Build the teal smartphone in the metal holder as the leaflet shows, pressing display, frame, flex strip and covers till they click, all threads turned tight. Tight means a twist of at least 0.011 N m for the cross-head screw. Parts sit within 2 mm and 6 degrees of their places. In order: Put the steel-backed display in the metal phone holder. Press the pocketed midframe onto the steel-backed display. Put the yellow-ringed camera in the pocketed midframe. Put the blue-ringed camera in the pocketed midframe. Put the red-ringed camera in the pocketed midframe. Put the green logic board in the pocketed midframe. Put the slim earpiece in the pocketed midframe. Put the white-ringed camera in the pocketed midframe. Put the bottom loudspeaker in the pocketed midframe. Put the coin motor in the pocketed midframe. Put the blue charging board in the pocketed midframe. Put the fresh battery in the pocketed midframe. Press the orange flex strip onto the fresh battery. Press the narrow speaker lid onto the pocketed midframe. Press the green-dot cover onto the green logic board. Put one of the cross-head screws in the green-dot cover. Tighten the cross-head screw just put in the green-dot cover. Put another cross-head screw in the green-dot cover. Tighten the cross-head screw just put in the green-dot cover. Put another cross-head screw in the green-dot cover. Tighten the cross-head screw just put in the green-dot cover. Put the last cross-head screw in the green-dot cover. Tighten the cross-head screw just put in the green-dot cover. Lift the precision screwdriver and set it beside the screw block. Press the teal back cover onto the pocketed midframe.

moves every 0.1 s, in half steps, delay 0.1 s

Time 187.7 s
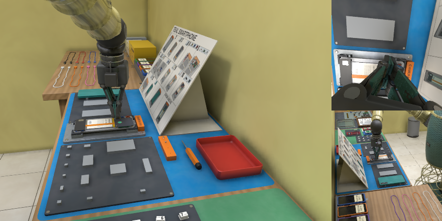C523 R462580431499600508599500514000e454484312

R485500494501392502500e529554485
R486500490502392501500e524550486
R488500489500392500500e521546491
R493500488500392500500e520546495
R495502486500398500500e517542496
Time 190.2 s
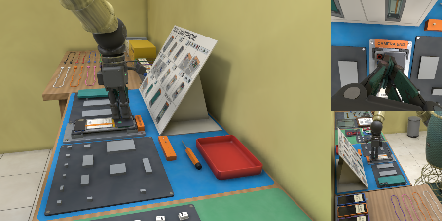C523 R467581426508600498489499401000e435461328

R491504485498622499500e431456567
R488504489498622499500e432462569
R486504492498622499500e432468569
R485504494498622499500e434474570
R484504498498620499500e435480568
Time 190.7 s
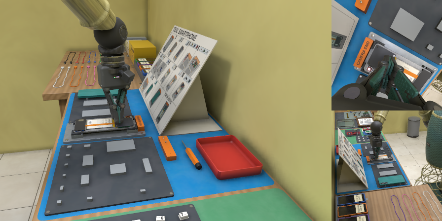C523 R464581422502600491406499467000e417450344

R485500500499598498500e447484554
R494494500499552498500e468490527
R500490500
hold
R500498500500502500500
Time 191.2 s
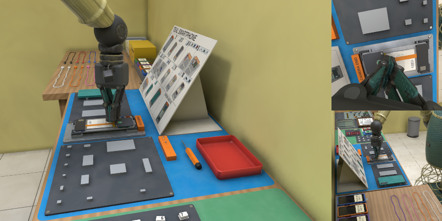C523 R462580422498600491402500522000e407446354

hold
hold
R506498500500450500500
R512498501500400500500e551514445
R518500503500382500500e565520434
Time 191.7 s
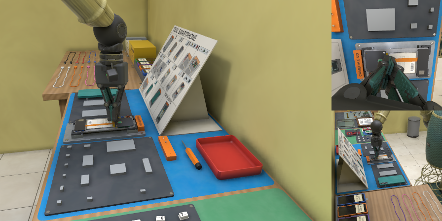C523 R463580422500600490400500497000e408447353

R517502505502382501500e564526436
R512500509500382500500e564530438
R509500513500382500500e566536438
R509502515500382500500e566542438
R506502516500382500500e565548440
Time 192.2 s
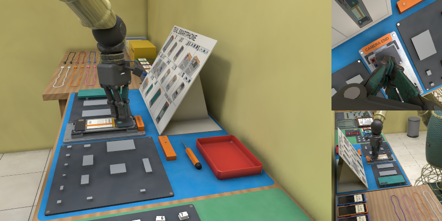C523 R467580425507600496459499409000e426454335

R500500516500384500500e562552444
R498500516502388501500e559554449
R494502515502388501500e556558452
R490502514500388500500e555562456
R487502509500390500500e551564462
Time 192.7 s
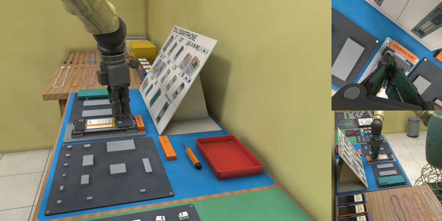C523 R466580429506600505562500421000e442468321

R485502509500392500500e544560466
R484502506500392500500e541560471
R485500502500392500500e538560475
R486500498502392501500e535558478
R485502496502392501500e531556485
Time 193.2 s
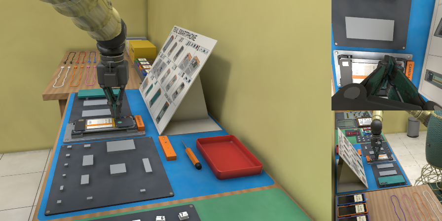C523 R463580431499600508599500512000e454485312

R483502494500392500500e528554489
R486502492500392500500e525552492
R488500489499392502500e520546493
R493500486499392502500e518542494
R495500486502396501500e516538496
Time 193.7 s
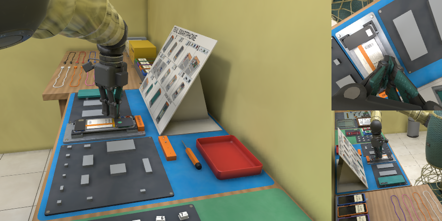C523 R459580428492600503541501591000e461499308

R496506491502430501500e511528497
R499514498e506514502
R500512506498528499500e499494504
R501510513498576499500e492478506
R504508516500600500500e486468505
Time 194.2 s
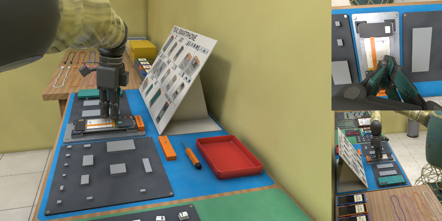C523 R459581427491600501518501598000e464504308

R509508515499604502500e484464506
R511508513499606502500e481460510
R512508511500606500500e479456511
R514508508500606500500e476452512
R515508506500606500500e473448518
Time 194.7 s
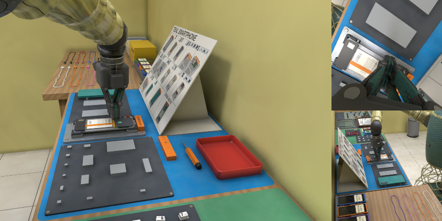C523 R461581430496600507591501541000e459493310

R516508502500608500500e470446521
R515508500501610498500e465444524
R516508496500612500500e461442529
R514508493500610500500e458440535
R511508490498610499500e455440540
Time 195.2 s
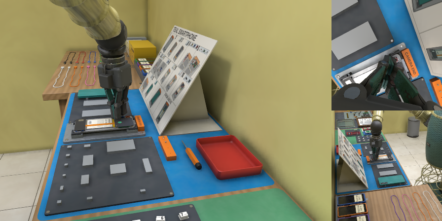C523 R465581430503600507583501444000e450478315

R509506490499612498500e450442543
R505506487499614498500e446442548
R504506486501616498500e443442553
R500506485500618500500e440444557
R496506484500620500500e436450562
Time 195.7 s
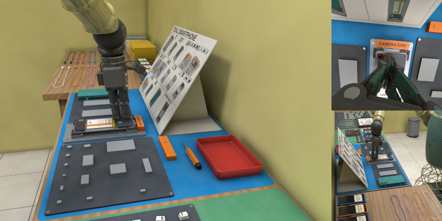C523 R467581426508600499493500400000e437463326

R491506485498622499500e433454565
R489506487498622499500e433460567
R486506490498622499500e433466567
R483506494499622498500e435470568
R482504497498620499500e437476568
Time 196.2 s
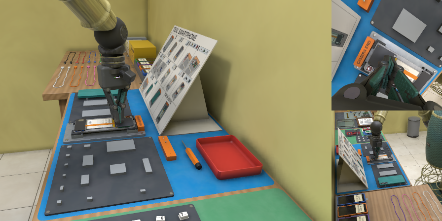C523 R465581422502600492407499463000e420451342

R484502500498606499500e443482560
R491496502498562499500
R498492499
R502492499
R500496500500502500500
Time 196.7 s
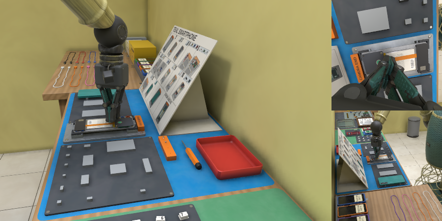C523 R462580422497600491402499522000e409447353

hold
R500500500
R502500499500486500500
R509500498500440500500e531508469
R515500500500400500500e553516446
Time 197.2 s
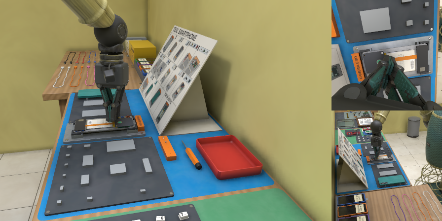C523 R462580422498600491401499512000e409447352

R518500501500384500500e562524437
R517500506500382500500e562528437
R513500512502382501500e561534439
R511502513502382501500e563538440
R507502514500382500500e565544442
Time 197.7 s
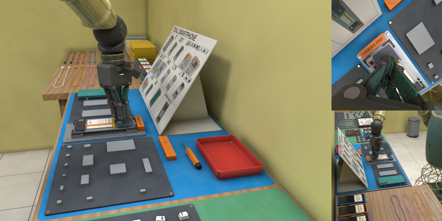C523 R467580424506600495444499417000e425454336

R502500517500382500500e562550444
R500502516500386500500e559554447
R496502515502388501500e556556451
R492500514502390501500e553556454
R490500514500392500500e550558459
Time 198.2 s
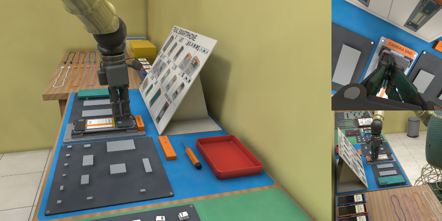C523 R467580428507600504547500412000e441467322

R489502512500392500500e546560465
R487502509502392501500e542560467
R484502504502392501500e539560471
R483500502500392500500e535558476
R484500500500392500500e532556481
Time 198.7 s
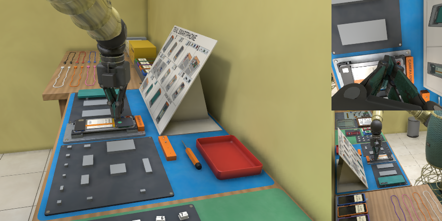C523 R463580430500600508600500494000e453483313

R485502496502392501500e529554483
R486502492502394501500e526552486
R488502491500396500500e523548491
R490502491500396500500e520544495
R491500487500396500500e517540492
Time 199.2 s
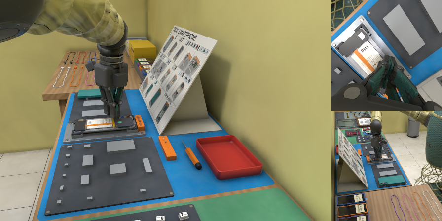C523 R460580429493600505559501581000e461498308

R493500486500398500500e514536493
R496506491500428500500e511528499
R499512498
R501512504500524500500
R503510511500572500500e493480504
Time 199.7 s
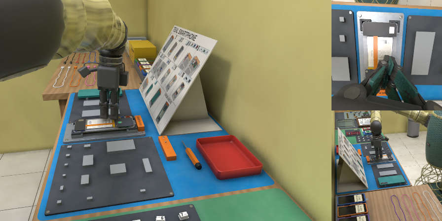C523 R459581426491600500504500600000e464506308

R504510516499598502500e488472505
R509510515499606502500e486466507
R511510513500606500500e483460510
R512510509500606500500e481458510
R514508508500606500500e478456513
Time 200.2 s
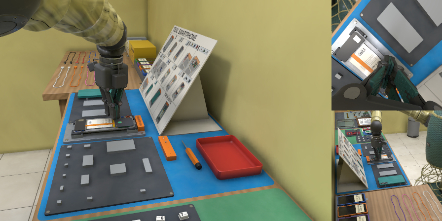C523 R460581430495600506581500559000e461497309

R515508504499606502500e475452516
R516508502500610500500e470446519
R517508498500610500500e467444523
R516508496500610500500e462442527
R514508493500610500500e458440533
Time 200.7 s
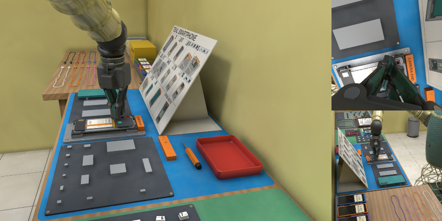C523 R464581430502600508593501464000e453483313

R513508491499610498500e456440536
R509508488499612498500e454442542
R507508487498614499500e449442545
R504508485500616500500e446442550
R500506484501618498500e440444555
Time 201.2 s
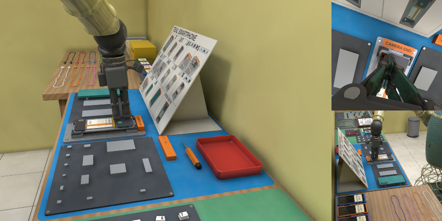C523 R467581427507600501517500402000e441468323

R496506484499620498500e437448560
R493506486498622499500e436454564
R488506489498622499500e435458566
R486506490498622499500e435462566
R485506494498622499500e437468568
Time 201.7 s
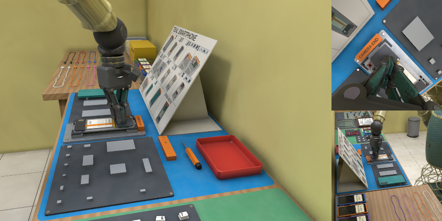C523 R465581423504600493419499441000e425454336

R484506498498620499500e437474566
R484504500498610499500e441478561
R491498502498568499500e456484542
R498492501e471490524
hold
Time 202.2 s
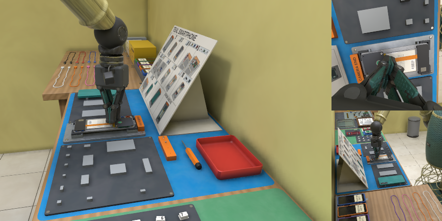C523 R462581422497600491402499521000e411448351

R500494500501502498500
hold
R500500500
R502502499500488500500
R509500498500446500500
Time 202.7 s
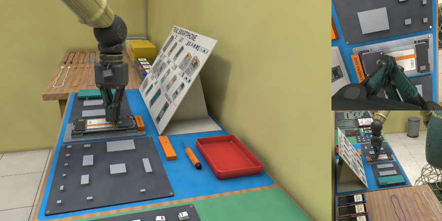C523 R462580422498600491402500521000e408447352

R513500499500404500500e553516448
R516500502500384500500e567524435
R517500506500382500500e566530437
R513500512500382500500e563534440
R509500513500382500500e563540442
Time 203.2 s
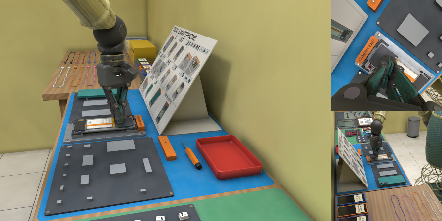C523 R466580423506600493425499434000e421452340

R507502514500382500500e563544442
R504502516502382501500e562550444
R500502516500384500500e561554448
R498502516500388500500e558556453
R494500515500390500500e553558456
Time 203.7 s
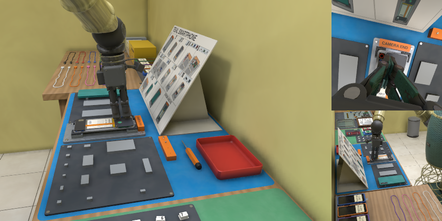C523 R467580427508600501526499403000e438464324

R490500514500392500500e550558459
R487502511502392501500e546560465
R487502509502392501500e542560467
R486502505500392500500e538560473
R483500504500392500500e537558478
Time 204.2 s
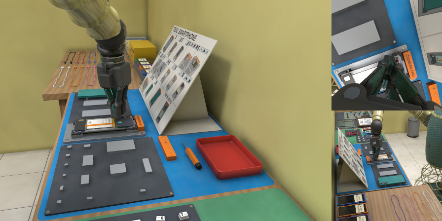C523 R464580430502600508596500472000e451480314

R484500500500392500500e532556479
R485502496500392500500e529554483
R485502494500394500500e526552486
R487500493499396502500e523548490
R488500489499396502500e518544492
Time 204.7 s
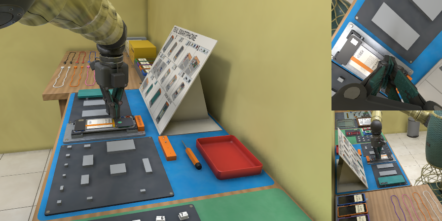C523 R460580430494600506575500567000e460495309

R491502487502396501500e517540492
R493500486502398501500e516540494
R496506491500424500500
R499516496500466500500
R501514504500520500500
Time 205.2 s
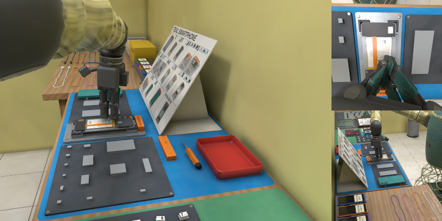C523 R459581426491600500501500600000e464505308

R501514511499568502500e495486505
R505514514498596501500e490476506
R507514514498606501500e486466507
R509514513500606500500e483464508
R512514511500606500500e483462508
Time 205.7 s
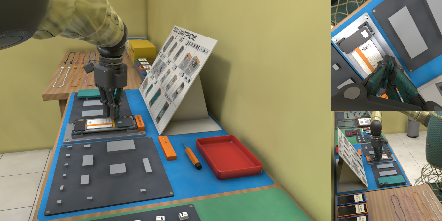C523 R460581429494600505566501575000e462499309

R514514508501606502500e480458511
R515512506501606502500e476454514
R516512502500606500500e473452518
R516512500500606500500e472450522
R516512496500608500500e467446524
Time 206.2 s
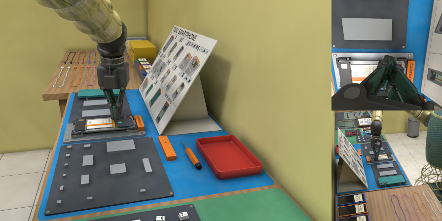C523 R463581431500600508599501487000e455487312

R514512493500610500500e461442531
R513512491499610498500e458442535
R511512488499610498500e455442540
R507512487500614500500e451442545
R504512485500616500500e448444549
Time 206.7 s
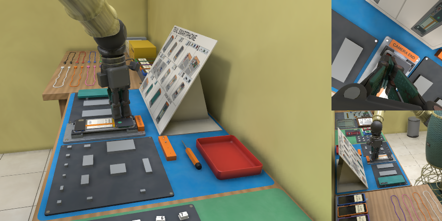C523 R467581428507600503542500409000e445471320

R500512484499618498500e442444555
R496510484499620498500e439448561
R493510486498620499500e438452564
R491512487498622499500e437456566
R486510490498622499500e437462568
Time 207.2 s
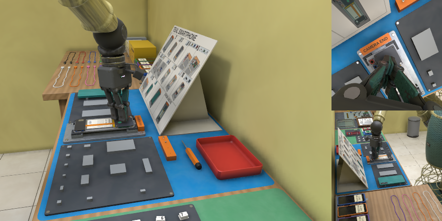C523 R466581424505600495438499421000e430457332

R486510492498622499500e434468570
R485510496498622499500e436474570
R484510500496616499500e439478569
R489502501496576499500e452484551
R498494501498532499500e468488527
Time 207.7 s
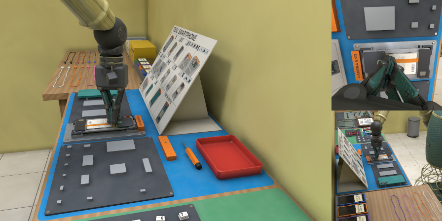C523 R462581422498600491401499515000e413449348

R502492499
hold
R500498500
hold
hold
